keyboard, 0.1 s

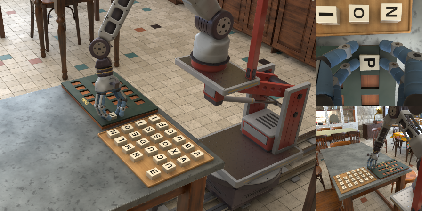R -134 895 1396, 19 93 -31, -83 -1 -56, 34, tips 18 -25 147, 18 25 146, -18 26 147, -18 -25 147. Base. Camera 936, 2 52 85, 100 -4 0

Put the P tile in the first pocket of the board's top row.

> z8 middle 0 1 0 ring 0 -2 0
